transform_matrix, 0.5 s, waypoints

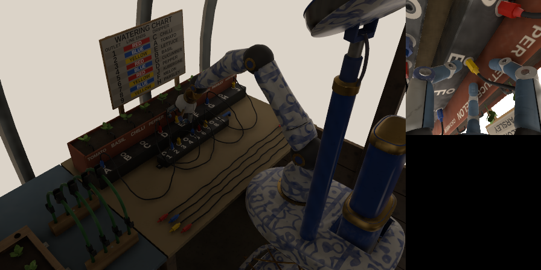R 685 -6 97, 53 0 -85, 85 0 53, 50, tips 0 -30 147, 32 20 146, -27 16 147. Base. Camera -322 887 1037, 55 -57 -62, -73 -69 -1
matrix: -0.001 0.846 0.533 0.685 1.000 0.002 -0.003 -0.006 -0.004 0.533 -0.846 0.097; gripper: 0.050; thumb: 0.000 -0.030 0.147; index: 0.032 0.020 0.146; middle: -0.027 0.016 0.147
base: 0.000 0.000 0.000

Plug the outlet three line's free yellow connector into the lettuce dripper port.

matrix: 0.132 0.874 0.468 0.615 0.988 -0.156 0.013 0.008 0.084 0.461 -0.884 0.123; gripper: 0.048; index: 0.030 0.019 0.147; middle: -0.026 0.015 0.147
